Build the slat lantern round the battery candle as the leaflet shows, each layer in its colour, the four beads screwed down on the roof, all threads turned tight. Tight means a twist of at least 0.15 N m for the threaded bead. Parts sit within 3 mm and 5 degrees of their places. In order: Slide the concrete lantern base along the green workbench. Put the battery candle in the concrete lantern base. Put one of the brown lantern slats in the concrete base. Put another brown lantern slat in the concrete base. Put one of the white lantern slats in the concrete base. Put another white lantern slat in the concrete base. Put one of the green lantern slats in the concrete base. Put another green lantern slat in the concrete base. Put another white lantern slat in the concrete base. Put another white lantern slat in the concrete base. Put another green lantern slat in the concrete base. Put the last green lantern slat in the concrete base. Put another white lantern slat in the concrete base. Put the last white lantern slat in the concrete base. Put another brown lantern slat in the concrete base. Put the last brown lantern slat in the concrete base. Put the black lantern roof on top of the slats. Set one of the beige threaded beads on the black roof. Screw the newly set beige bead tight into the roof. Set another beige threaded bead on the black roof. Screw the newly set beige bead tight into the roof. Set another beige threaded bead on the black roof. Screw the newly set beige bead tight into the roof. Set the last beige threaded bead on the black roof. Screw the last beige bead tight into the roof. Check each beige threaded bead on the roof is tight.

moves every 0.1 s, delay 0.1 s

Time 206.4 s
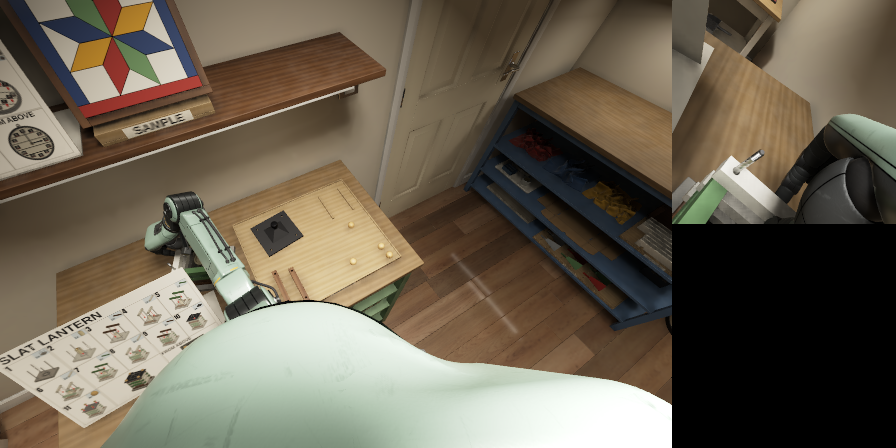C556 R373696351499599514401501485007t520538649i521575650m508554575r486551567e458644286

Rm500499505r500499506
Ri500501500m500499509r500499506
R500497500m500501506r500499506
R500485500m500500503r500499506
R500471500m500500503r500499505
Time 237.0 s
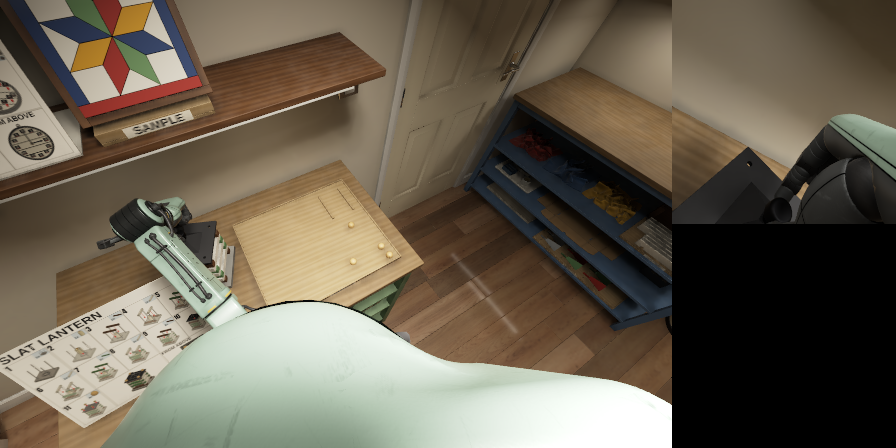C556 R387670352500600501468499595010t519535648i521574650m509554576r487551567e459650273

R501502500
R501504500
R500505500
R500505500
hold
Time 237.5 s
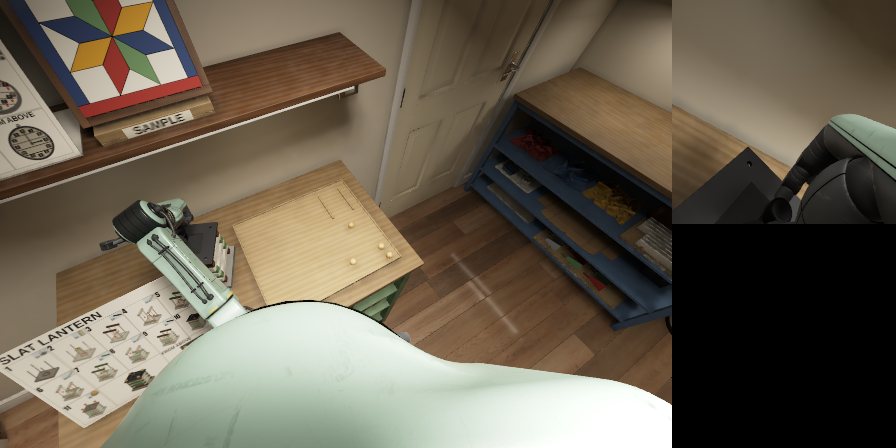C556 R387671352500600501468499595010t519535648i521574650m509554576r487551567e459651272

hold
hold
R499501500
R499503500
R500506500t503520494
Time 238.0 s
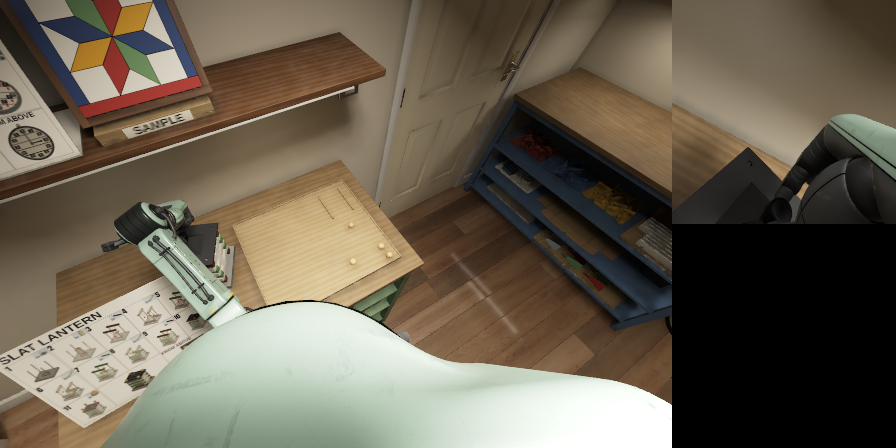C556 R387673352500600501468499595010t519535648i521574650m509554576r487551567e459651272

R500508500
R500506500
R500503500
hold
hold
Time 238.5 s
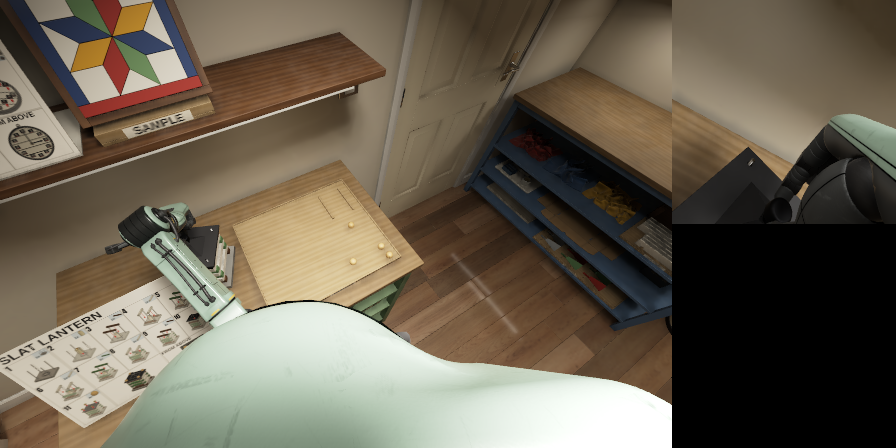C556 R387676352500600501468499595010t519535648i521574650m509554576r487551567e460651271

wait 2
Rt502510497i502490497
Rt499500500i500499500
Rt500499500i500501500
hold
Rt500499500i500501500
hold
Rt500495500i499505500m500500501r500500501
Rt500492500i498510499m500500502r500498506
Rt501494500m500498508r500497508
Rt501498500i500504500m500500507r500497508
